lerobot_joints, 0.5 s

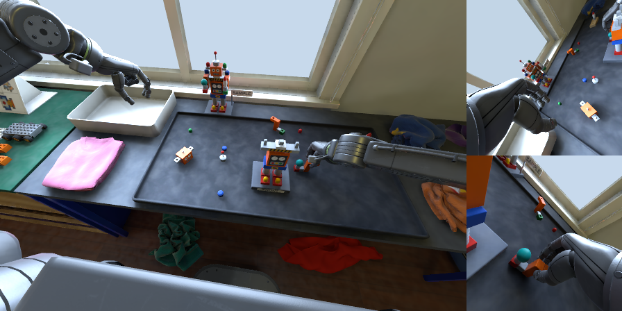R joints 92 56 -114 115 42 -52 74, 520 -209 58, 0 1 -100, 100 9 0, 15, tips 13 24 105, 20 51 106, 5 51 106, -8 34 55, -18 33 50. L joints 116 76 -100 107 100 -66 1, 499 320 281, 0 0 -100, -87 50 0, 30, tips 13 -18 104, 20 -60 105, 5 -61 105, -9 -34 55, -18 -33 49. Torso joints 611. Base. Camera 127 11 554, 61 9 -79, 14 -99 0
{"right_j1.pos": 91.7, "right_j2.pos": 56.5, "right_j3.pos": -114.4, "right_j4.pos": 114.7, "right_j5.pos": 42.5, "right_j6.pos": -51.7, "right_j7.pos": 74.3, "right_grip.pos": 18, "right_thumb_x.pos": 12.8, "right_thumb_y.pos": 24.1, "right_thumb_z.pos": 104.8, "right_index_x.pos": 20.1, "right_index_y.pos": 51.5, "right_index_z.pos": 105.8, "right_middle_x.pos": 4.9, "right_middle_y.pos": 51.2, "right_middle_z.pos": 106.2, "right_ring_x.pos": -7.9, "right_ring_y.pos": 33.6, "right_ring_z.pos": 55.0, "right_little_x.pos": -18.1, "right_little_y.pos": 33.1, "right_little_z.pos": 50.0, "left_j1.pos": 115.8, "left_j2.pos": 76.4, "left_j3.pos": -100.0, "left_j4.pos": 107.0, "left_j5.pos": 99.6, "left_j6.pos": -65.5, "left_j7.pos": 1.2, "left_grip.pos": 37, "left_thumb_x.pos": 12.7, "left_thumb_y.pos": -17.9, "left_thumb_z.pos": 104.4, "left_index_x.pos": 20.0, "left_index_y.pos": -60.4, "left_index_z.pos": 105.0, "left_middle_x.pos": 5.2, "left_middle_y.pos": -60.6, "left_middle_z.pos": 104.9, "left_ring_x.pos": -8.7, "left_ring_y.pos": -33.9, "left_ring_z.pos": 55.1, "left_little_x.pos": -17.8, "left_little_y.pos": -33.3, "left_little_z.pos": 49.5, "t1.pos": 610.6, "forward.pos": 0.0, "left.pos": 0.0, "turn_left.pos": 0.0}

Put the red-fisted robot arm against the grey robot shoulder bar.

{"right_j1.pos": 95.2, "right_j2.pos": 57.7, "right_j3.pos": -113.4, "right_j4.pos": 116.6, "right_j5.pos": 47.0, "right_j6.pos": -53.8, "right_j7.pos": 71.4, "right_grip.pos": 0, "right_thumb_x.pos": 14.8, "right_thumb_y.pos": 44.4, "right_thumb_z.pos": 98.0, "right_index_x.pos": 18.1, "right_index_y.pos": 41.4, "right_index_z.pos": 102.4, "right_middle_x.pos": 5.2, "right_middle_y.pos": 42.6, "right_middle_z.pos": 101.6, "right_ring_x.pos": -7.8, "right_ring_y.pos": 33.6, "right_ring_z.pos": 50.7, "right_little_x.pos": -17.0, "right_little_y.pos": 33.1, "right_little_z.pos": 46.6, "left_j1.pos": 115.9, "left_j2.pos": 76.4, "left_j3.pos": -100.0, "left_j4.pos": 107.0, "left_j5.pos": 99.6, "left_j6.pos": -65.6, "left_j7.pos": 1.2, "left_grip.pos": 37, "left_thumb_x.pos": 12.8, "left_thumb_y.pos": -17.9, "left_thumb_z.pos": 104.4, "left_index_x.pos": 20.0, "left_index_y.pos": -60.3, "left_index_z.pos": 105.0, "left_middle_x.pos": 5.2, "left_middle_y.pos": -60.3, "left_middle_z.pos": 105.7, "left_ring_x.pos": -8.7, "left_ring_y.pos": -33.9, "left_ring_z.pos": 55.1, "left_little_x.pos": -18.4, "left_little_y.pos": -33.2, "left_little_z.pos": 49.0, "t1.pos": 610.4, "forward.pos": 0.1, "left.pos": 0.0, "turn_left.pos": 0.0}
